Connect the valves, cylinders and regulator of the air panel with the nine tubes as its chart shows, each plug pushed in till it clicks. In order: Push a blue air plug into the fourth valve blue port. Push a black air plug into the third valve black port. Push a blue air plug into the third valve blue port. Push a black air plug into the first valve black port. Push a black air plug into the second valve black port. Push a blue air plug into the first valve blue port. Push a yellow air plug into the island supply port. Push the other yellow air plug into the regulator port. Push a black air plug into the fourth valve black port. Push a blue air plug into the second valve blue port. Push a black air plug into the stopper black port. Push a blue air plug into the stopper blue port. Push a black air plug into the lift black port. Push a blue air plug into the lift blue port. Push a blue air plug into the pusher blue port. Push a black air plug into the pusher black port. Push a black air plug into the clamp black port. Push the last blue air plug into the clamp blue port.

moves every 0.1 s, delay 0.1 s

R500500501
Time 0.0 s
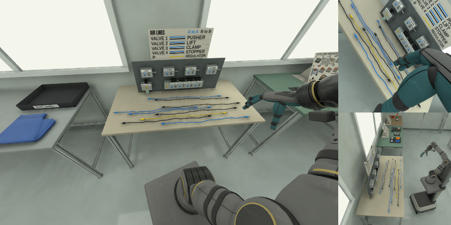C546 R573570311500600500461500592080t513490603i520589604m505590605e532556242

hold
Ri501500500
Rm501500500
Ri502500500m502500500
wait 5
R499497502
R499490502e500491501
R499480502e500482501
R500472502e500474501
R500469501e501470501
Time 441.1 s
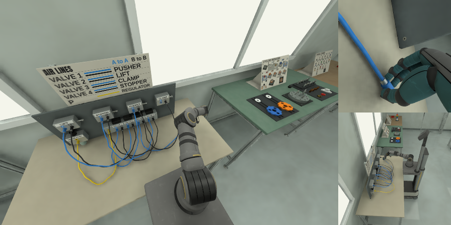C546 R538687416505594533411490544012t512525605i520550606m506550606e518609336

Rt503523491i498490496m499490495
R500497500
R500493500i498489496m500490495
R499483500500500499500
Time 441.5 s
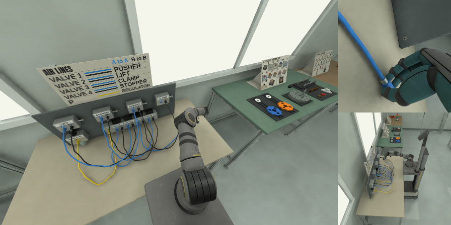C546 R538687416505594533411490544009t513528604i520550605m505549605e518609336

R498469499501499499500t502520492
R494455496503498497500e480471493
R488442492506496496500
R483433488510494494500
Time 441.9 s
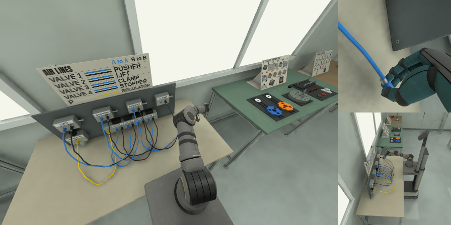C546 R537678415507594534410491543008t513528604i519550605m506549605e513601335

R479428485512493492500
R477426483513492491500e465448470
R476425483513491491500e468451466
R476424483513491491500e472454463
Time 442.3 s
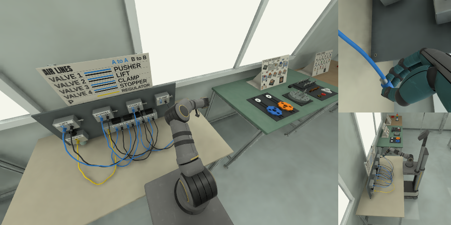C546 R532656412511588546407493536008t513528604i519550605m506549605e503585327

R476424483513491491500e476456460
R475428482513491491500e478459457
R471436479511490490500e480464456
R465451476509488488500e479471455
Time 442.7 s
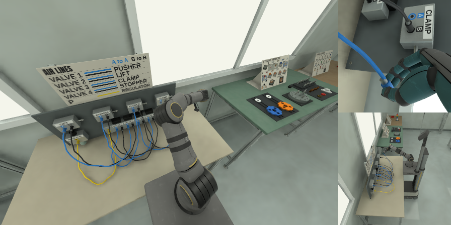C546 R524633407514579559403498526008t513528604i519549605m506549605e495572314

R457468471505485485500e476478454
R452483469503483483500e474485455
R451493468501482481500e474491458
R452499469500481480500e474496461
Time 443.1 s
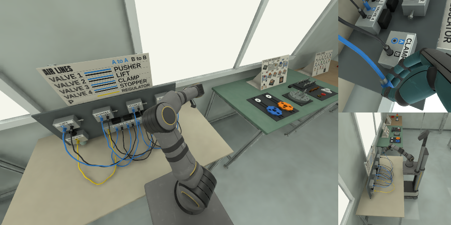C546 R512623399517573566401512512008t513528604i519549605m506549605e488566301

R455504470499481479500e475501464
R457508473498481480500e476505469
R460513476497482481500
R466516484494484482500
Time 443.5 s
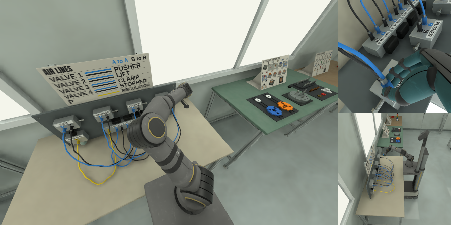C546 R496624389518569570407535490008t513528604i519549605m506549605e481567291

R472518494489488484500
R479517505484492487500
R485517514479496488500
R490515517479499490500
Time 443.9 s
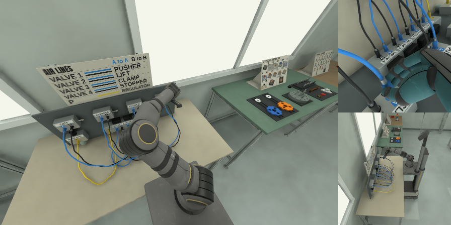C546 R489629388521574564414546476008t512528604i519549605m506549605e477572294

R494512515482500492500
R497509510488500495500
R499505506493500498500
hold
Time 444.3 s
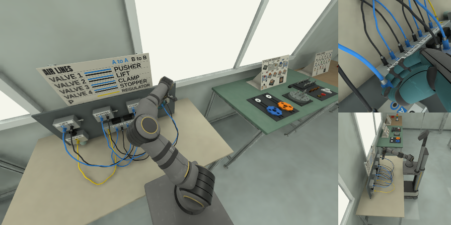C546 R487633391528582549419548467008t512528604i519549605m506549605e478578303

hold
hold
hold
hold
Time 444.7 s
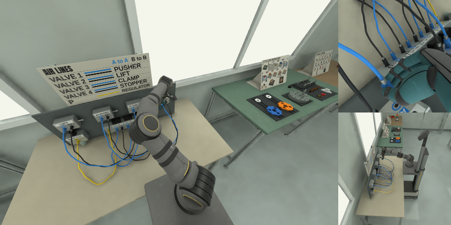C546 R487633392528583549419547466008t512528604i519549605m506549605e478578304

hold
hold
Rt501521492i499490497
hold
hold
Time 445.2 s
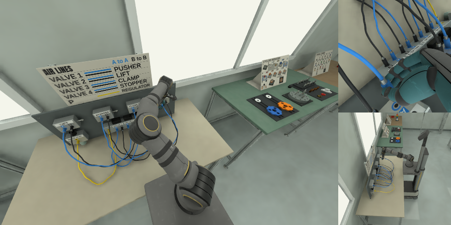C546 R487633392528583549419547466008t512528604i520549605m506549605e478578304

hold
hold
hold
R500500502499501499500
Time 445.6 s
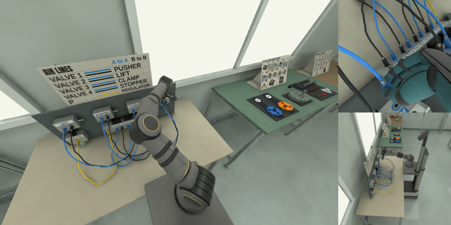C546 R487633392528583549419547466008t512528604i520549605m506549605e478578304

R500501504498503499500
R499503507497505498500
R499504510496506498500
R498504511
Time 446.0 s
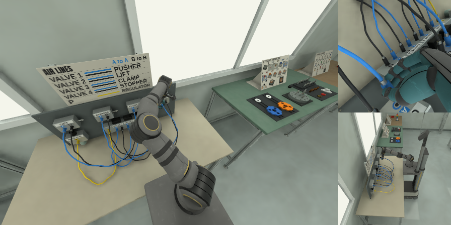C546 R487634393531584545418548468008t511528604i520549605m506549605e479580306

R497503511
R497501510e502509509
R497500508
R498500507
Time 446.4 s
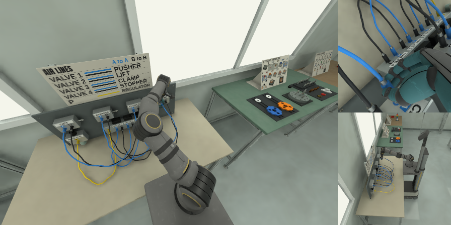C546 R486635396533584543418548469008t511528604i520549605m506549605e479582310

R498499506
Rt503521491i498491496m498490496
hold
hold
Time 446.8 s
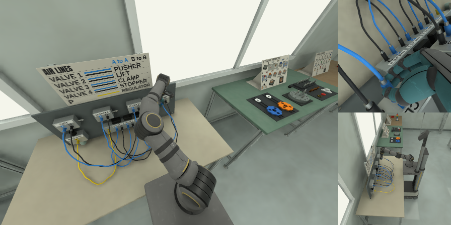C546 R485635397533584543418548469008t512528604i520549605m505549605e480583311

hold
hold
R500500504t504525489i498486494m500487494
R499500508500499500500t504526488
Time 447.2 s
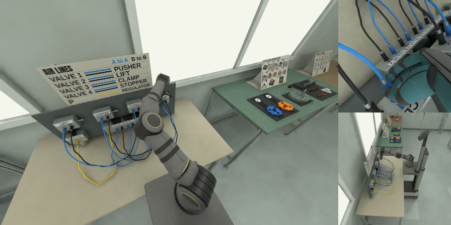C546 R485634398533584543418548469008t512529604i520550605m505549605e480583311

R498501511500498500500t504527487i497484494m500485493
R497501513500497500500t503528487i496485494
R498501513500497500500
R497500513500496501500i496487494m495484491
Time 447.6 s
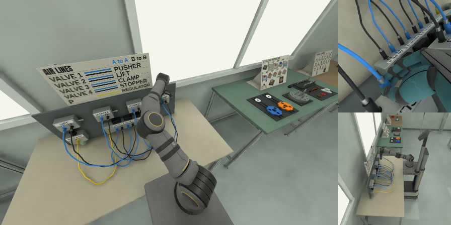C546 R484634400532584544419548467007t515529604i522549605m509549605e481584314

R498501512
hold
R500501504501501500500
R500501500501504500500t501527487i495484494m495485492
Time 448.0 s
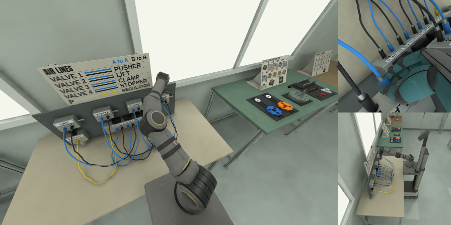C546 R484634402530585544419547465007t516530604i522550605m509549606e483585316

R500501499
hold
hold
Ri497484493m503485492
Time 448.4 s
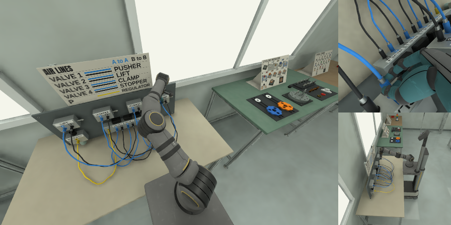C546 R484635400532584544418548468007t514530604i520549606m501548605e482584314

hold
hold
Rt500528486m498486493
Rt500522491i496488495m497490495
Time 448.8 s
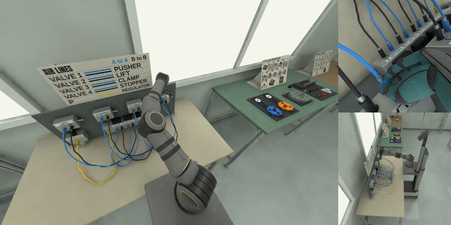C546 R484634401532584544418548468007t515529604i523549606m509548606e482584314

Rt500508498i498496499m498496499
Rt500499500i500501500m499500500
R501501501i500501500m500501500
Rt500499500i500502500m501502500
Rt500499500i500502500m501503500
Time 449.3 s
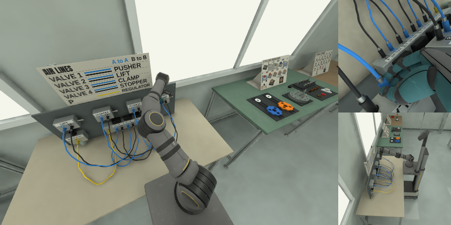C546 R484634401532584544418548468011t515527604i523551606m507549606e482584314

Rt500495499i500506499m500507499
Rt499493499i499507499m500509499
Rt498494500i498505500m498506500
Rt498498500i498502500m498502500
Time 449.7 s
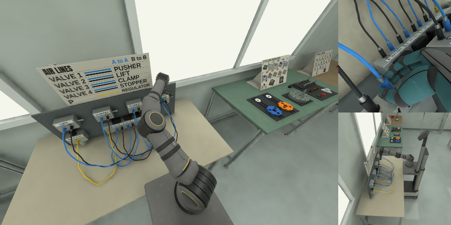C546 R484635401532584544418547468023t515522604i522557605m508557605e482584313

hold
R500497498m499499500
R499494496
R498488490
